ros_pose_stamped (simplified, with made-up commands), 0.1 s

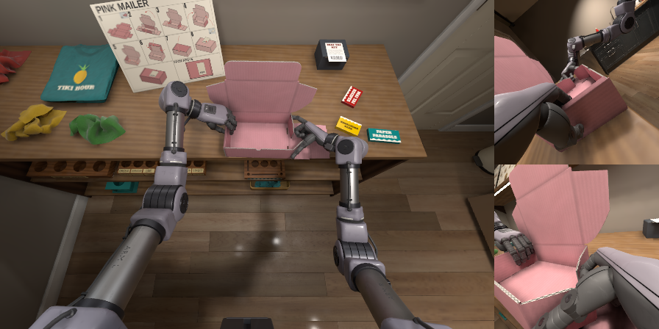R 575 -168 883, -2 74 -67, 97 17 15, 96, tips 47 -31 111, 22 42 64, 5 138 114, -11 37 58, -27 36 55. L 600 80 894, -2 -31 -95, 3 95 -31, 7, tips 15 -40 121, 22 -62 124, 5 -63 124, -12 -64 122, -32 -66 109. Base. Head 0 69. Camera 216 0 1526, 36 0 -93, 0 -100 0
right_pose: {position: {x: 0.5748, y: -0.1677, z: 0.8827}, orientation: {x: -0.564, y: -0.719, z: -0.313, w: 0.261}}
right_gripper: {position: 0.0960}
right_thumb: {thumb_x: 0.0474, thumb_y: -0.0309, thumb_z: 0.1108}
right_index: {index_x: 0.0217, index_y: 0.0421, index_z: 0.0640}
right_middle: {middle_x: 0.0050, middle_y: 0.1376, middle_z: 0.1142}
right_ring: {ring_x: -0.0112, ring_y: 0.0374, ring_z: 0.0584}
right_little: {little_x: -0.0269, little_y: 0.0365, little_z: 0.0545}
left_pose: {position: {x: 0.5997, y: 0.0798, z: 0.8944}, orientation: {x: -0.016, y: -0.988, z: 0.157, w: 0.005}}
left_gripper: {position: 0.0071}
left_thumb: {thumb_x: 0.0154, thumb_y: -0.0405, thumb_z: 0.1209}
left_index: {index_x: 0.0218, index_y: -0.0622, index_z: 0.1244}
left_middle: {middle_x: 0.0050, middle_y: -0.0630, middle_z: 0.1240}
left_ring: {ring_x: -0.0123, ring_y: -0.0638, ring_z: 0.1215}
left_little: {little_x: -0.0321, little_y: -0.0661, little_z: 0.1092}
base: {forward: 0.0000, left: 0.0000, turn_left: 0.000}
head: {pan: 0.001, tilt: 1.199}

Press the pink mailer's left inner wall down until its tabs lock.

right_pose: {position: {x: 0.5747, y: -0.1681, z: 0.8826}, orientation: {x: -0.564, y: -0.718, z: -0.312, w: 0.261}}
right_thumb: {thumb_x: 0.0473, thumb_y: -0.0311, thumb_z: 0.1106}
right_index: {index_x: 0.0213, index_y: 0.0417, index_z: 0.0644}
right_middle: {middle_x: 0.0050, middle_y: 0.1343, middle_z: 0.1177}
right_ring: {ring_x: -0.0109, ring_y: 0.0374, ring_z: 0.0583}
right_little: {little_x: -0.0272, little_y: 0.0365, little_z: 0.0545}
left_pose: {position: {x: 0.5995, y: 0.0771, z: 0.8879}, orientation: {x: -0.012, y: -0.994, z: 0.109, w: 0.000}}
left_gripper: {position: 0.0004}
left_thumb: {thumb_x: 0.0184, thumb_y: -0.0567, thumb_z: 0.1148}
left_index: {index_x: 0.0209, index_y: -0.0480, index_z: 0.1185}
left_middle: {middle_x: 0.0050, middle_y: -0.0551, middle_z: 0.1203}
left_ring: {ring_x: -0.0124, ring_y: -0.0594, ring_z: 0.1203}
left_little: {little_x: -0.0332, little_y: -0.0632, little_z: 0.1090}
base: {forward: -0.0001, left: -0.0001, turn_left: 0.000}
